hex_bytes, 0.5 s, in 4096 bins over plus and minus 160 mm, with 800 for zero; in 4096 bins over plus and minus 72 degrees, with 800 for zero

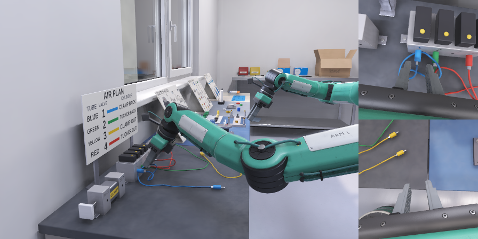R 326 269 1278, -50 86 3, 6 0 100, 28. L -111 357 946, -51 85 16, 31 1 95, 28. Camera 430, 0 21 98, 100 1 0

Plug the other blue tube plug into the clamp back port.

800800800800800800BF76237F75F95C3814B7DBFC
